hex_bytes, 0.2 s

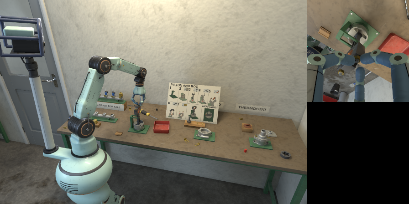R -133 789 1386, -7 99 -15, 98 4 -19, 17, tips 0 -15 132, 14 5 133, -14 13 133. Base. Camera 996, -2 49 87, 100 3 0

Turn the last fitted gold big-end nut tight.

8077FF82D7F87F3746E0980080080080C8128007FC7D6802800800800
